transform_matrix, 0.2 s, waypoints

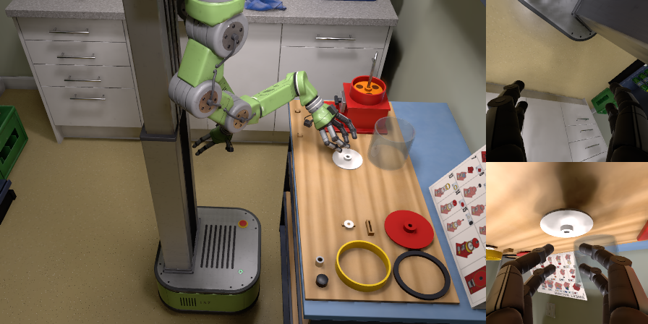R 484 -46 933, 68 -40 -61, 50 86 0, 38, tips 19 -27 147, 18 27 147, -18 27 147, -18 -27 147. L -2 257 612, -44 24 -87, -80 -55 25, 126, tips 18 74 147, 18 -74 147, -18 -74 147, -18 74 147. Base. Camera 176 -1187 1939, -2 71 -70, 100 4 1
right matrix: -0.531 0.502 0.683 0.484 0.307 0.865 -0.397 -0.046 -0.790 -0.002 -0.613 0.933; gripper: 0.038; thumb: 0.019 -0.027 0.147; index: 0.018 0.027 0.147; middle: -0.018 0.027 0.147; ring: -0.018 -0.027 0.147
left matrix: 0.414 -0.799 -0.437 -0.002 -0.802 -0.547 0.240 0.257 -0.431 0.250 -0.867 0.612; gripper: 0.126; thumb: 0.018 0.074 0.147; index: 0.018 -0.074 0.147; middle: -0.018 -0.074 0.147; ring: -0.018 0.074 0.147
base: 0.000 0.000 0.000

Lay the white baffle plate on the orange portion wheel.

right matrix: -0.531 0.502 0.683 0.484 0.307 0.865 -0.397 -0.045 -0.790 -0.002 -0.613 0.932; thumb: 0.019 -0.028 0.146; ring: -0.018 -0.028 0.146
left matrix: 0.414 -0.798 -0.437 -0.002 -0.801 -0.548 0.241 0.257 -0.432 0.251 -0.866 0.612
